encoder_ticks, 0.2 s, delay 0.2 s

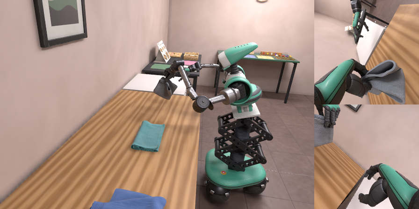R joints 106 82 -80 132 47 -41 53, 574 -199 953, 50 17 -85, 80 26 53, 50, tips 15 14 124, 23 79 125, 7 79 125, -10 40 66, -22 39 60. L joints 88 36 -34 98 76 -86 -49, 622 130 1013, 55 6 -83, -9 100 1, 8, tips 14 -32 124, 24 -55 125, 6 -55 124, -11 -43 56, -22 -42 51. Torso joints 121. Base. Camera 337 1819 1540, 18 -90 -39, -98 -21 3
3253,2980,1133,3550,2581,1578,2653,50,15,14,124,23,79,125,7,79,125,-10,40,66,-22,39,60,3044,2463,1661,3162,2915,1066,1490,8,14,-32,124,24,-55,125,6,-55,124,-11,-43,56,-22,-42,51,121,0,0,2048

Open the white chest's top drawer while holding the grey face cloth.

3252,2981,1133,3550,2582,1579,2652,50,15,14,124,23,79,125,7,79,125,-10,41,65,-21,39,60,3044,2463,1660,3162,2914,1065,1492,0,17,-54,117,22,-47,122,6,-47,121,-11,-43,56,-22,-42,51,121,-61,-80,2047
